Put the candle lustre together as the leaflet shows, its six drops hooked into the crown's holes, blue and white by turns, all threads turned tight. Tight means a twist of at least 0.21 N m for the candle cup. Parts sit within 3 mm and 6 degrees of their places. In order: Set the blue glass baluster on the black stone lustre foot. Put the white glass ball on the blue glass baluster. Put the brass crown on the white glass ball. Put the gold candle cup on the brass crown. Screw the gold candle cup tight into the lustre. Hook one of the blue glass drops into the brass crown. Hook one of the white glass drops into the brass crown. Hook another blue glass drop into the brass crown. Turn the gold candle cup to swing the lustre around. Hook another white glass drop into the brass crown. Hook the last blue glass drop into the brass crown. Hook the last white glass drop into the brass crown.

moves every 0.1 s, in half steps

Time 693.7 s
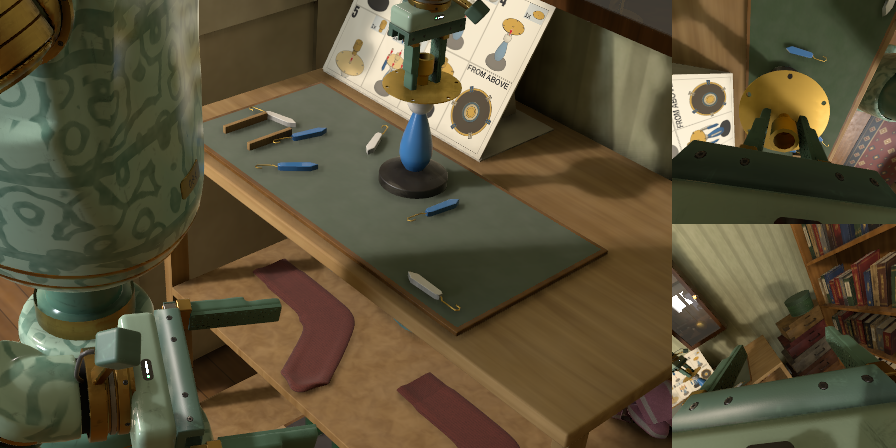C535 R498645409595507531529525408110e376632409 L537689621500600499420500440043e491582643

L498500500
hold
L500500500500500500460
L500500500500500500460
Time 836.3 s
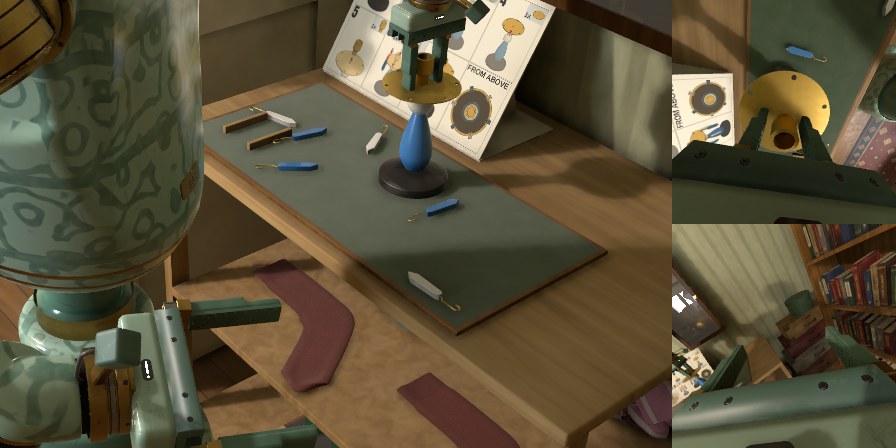C535 R498645409595507531529525408110e376632409 L537689621500600499420500440044e491581642

L500500500500500500460
L500500500500500500471
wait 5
L500502500
hold
hold
L500502500500500500515
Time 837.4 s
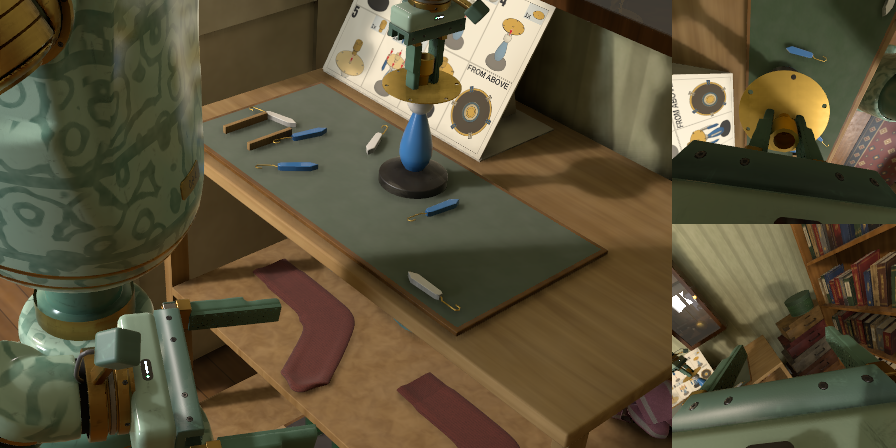C535 R498645409595507531529525408110e376632409 L537689621500600499420500440029e491581642

hold
hold
hold
L498500500500500500460
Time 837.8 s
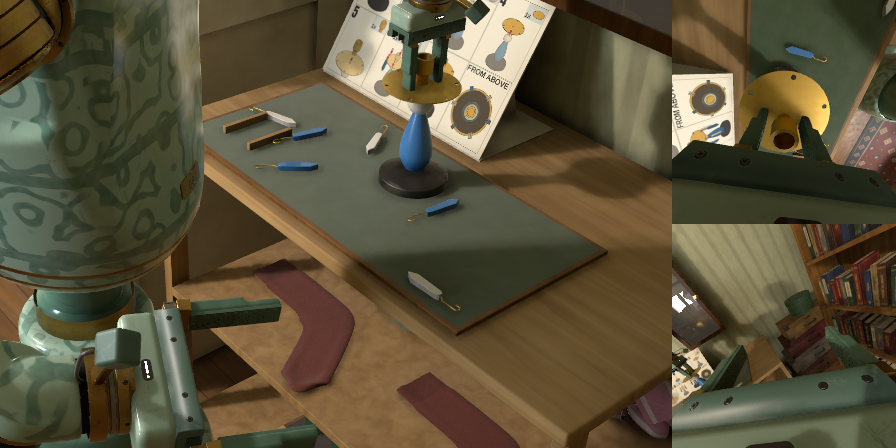C535 R498645409595507531529525408110e376632409 L537689621500600499420500440041e492581642

L498500500500500500460
L500500500500500500471
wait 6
L500502500
hold
hold
hold
L500502500500500500515
